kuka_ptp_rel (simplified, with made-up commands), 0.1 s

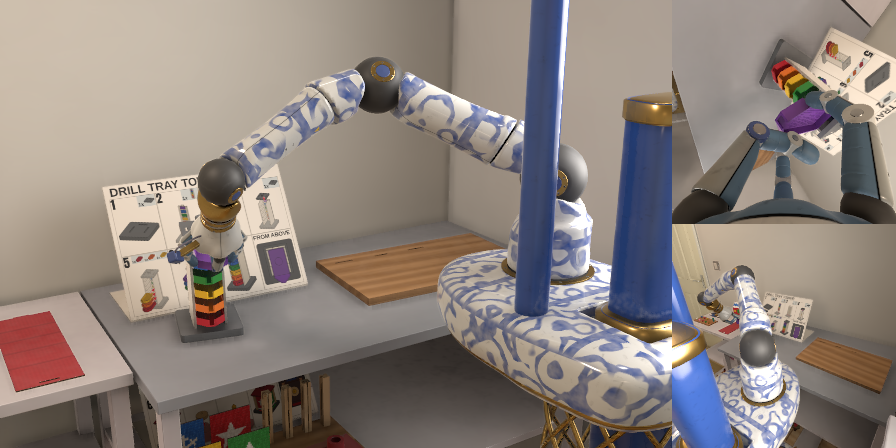R joints -44 59 46 77 99 -80 -58, 403 493 190, 61 -14 -78, 76 -18 62, 52, tips 0 28 103, 33 17 147, -33 17 147. Torso joints 584. Base. Camera -894 973 688, 83 -47 -29, -50 -87 -2

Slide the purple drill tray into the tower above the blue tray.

PTP_REL {A1 0.36, A2 -0.08, A3 -0.04, A4 -0.05, A5 -0.04, A6 0.21, A7 -0.37}
GRIP(37.7)
